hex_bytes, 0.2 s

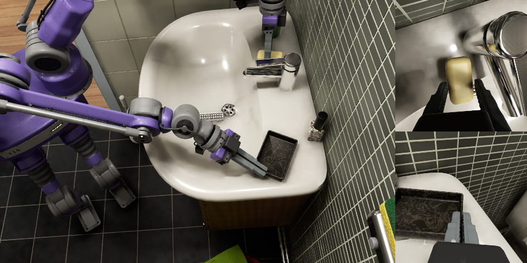R 108 898 357, 79 50 -36, -42 0 -91, 3. L 152 852 706, 2 97 -26, -19 -25 -95, 41. Camera 1774, -6 88 47, 100 6 0

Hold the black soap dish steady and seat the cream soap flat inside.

7FF804801800800800FFF75F8966017F182873A9C2
